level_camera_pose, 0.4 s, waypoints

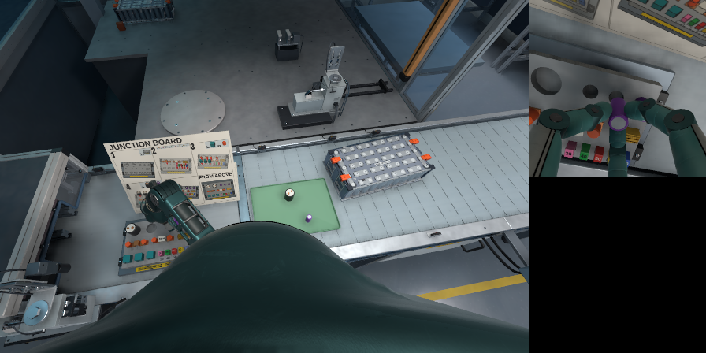R -332 772 261, 1 100 0, 100 -1 -10, 15, tips 0 -16 152, 14 8 152, -13 8 152. Base. Camera 855, 0 87 50, 100 0 0
R417693315501600500600499490015t500500500i500500500m500500500 B500500500

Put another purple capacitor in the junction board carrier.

R417696315501600500600499490001t500507497i492495496m507496496
